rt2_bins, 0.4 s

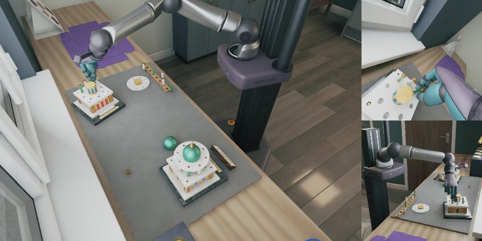R 747 -63 139, 0 -1 -100, 64 -77 1, 2, tips 15 36 125, 24 52 125, 6 53 125, -10 41 60, -22 40 54. Base. Camera 603 901 798, -18 -66 -73, -96 27 -1

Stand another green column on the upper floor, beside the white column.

0 128 127 122 128 128 128 255 128 128 128 128 128 128 128 128 128 128 128 128 128 128 128 128 128 128
